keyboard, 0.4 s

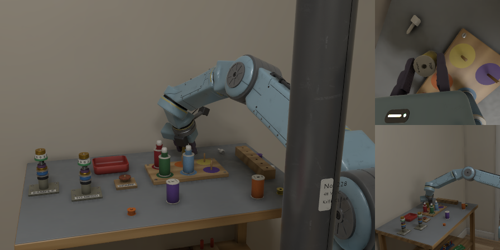R 16 456 1283, 25 87 43, 87 0 -50, 40. Base. Camera 1297, 0 28 96, 100 0 0

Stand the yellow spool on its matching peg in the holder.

> f1 x11
